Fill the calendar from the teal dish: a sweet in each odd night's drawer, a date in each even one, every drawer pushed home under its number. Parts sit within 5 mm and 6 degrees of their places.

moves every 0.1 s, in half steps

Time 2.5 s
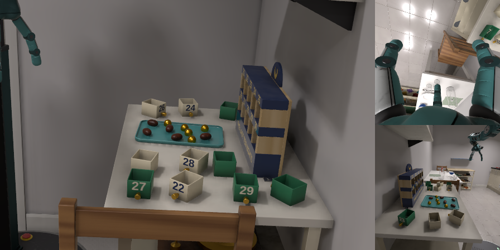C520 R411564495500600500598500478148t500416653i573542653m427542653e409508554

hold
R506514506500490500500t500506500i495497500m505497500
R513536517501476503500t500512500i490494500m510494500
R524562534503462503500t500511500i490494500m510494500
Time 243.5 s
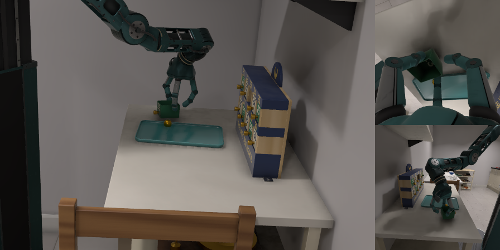C520 R501633661496600498575502433051t500463653i521512650m465520653e463562613

R502514501t500509498i501501500m512496497
R500506500500498500500t500504499m506498499
R500502500t500499500i499500500m500500501
Ri501500500m499500500
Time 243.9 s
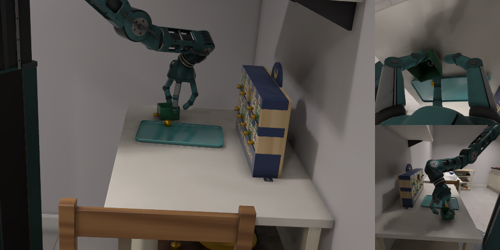C520 R502634661495600498575502434054t500461653i522512650m464521653e465560614

Rt500499500i501501500m499501500
Rt500498500i502501500m499501499
Rt500497500i503502500m498501500
Rt500493500i513507502m494503500
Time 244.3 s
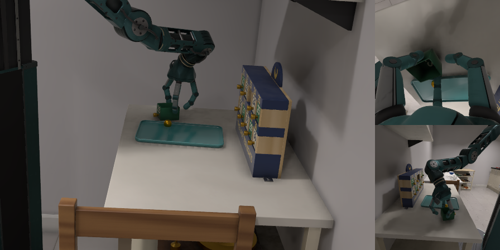C520 R502634661495600498575502434059t500458653i524514650m462522653e465560615

Rt500495500i514508502m496503500
Ri512507502m498501500
Rm502499500
R500494500
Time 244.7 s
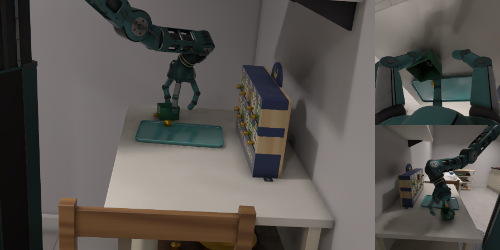C520 R502634661495600498575502434074t500454653i538522653m459523653e465560615

R500484500
R500468500
R500454500
R508458496501486496500
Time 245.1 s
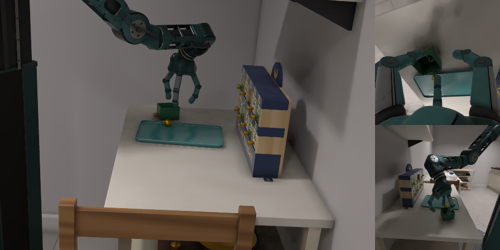C520 R502627661496600499576502435074t500454653i538522653m460523653e463562614

R517476493503462492500t500501500i499500500
R530490491503444486500t500507500i494497500m506497500
R537498489501434484500t500512500i490494500m511494500
R538500488500432481500t500513500i489494500m511494500
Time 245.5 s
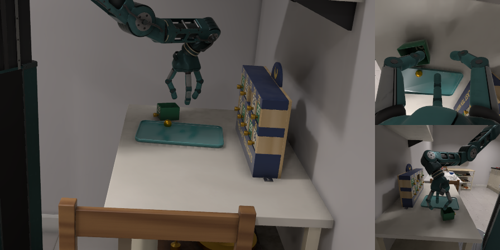C520 R508625659506600500595494470057t500463653i532518653m467519653e467556616

R536500487498432480500t500513499i489494499m512493499
R535502484496432480500t500503499i498499499m503498499
R533504484496430480500t500506498i493496498m508495497
R527510482493430483500t500503500i498499500m503498500
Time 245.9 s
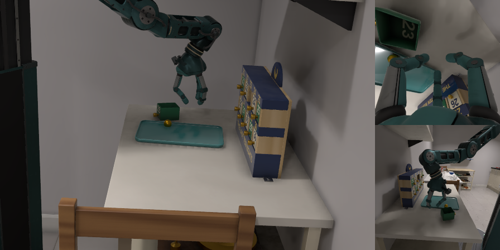C520 R516626656519598505596481518038t500473651i524514651m477514651e469552619

R521514482491430484500i497498501m503498501
R515514482490430486500t500499501i500500501m500500501
R509516480489430490500t500505498i492496497m507496497
R505514479488430492500t500502500i498499500m501499500
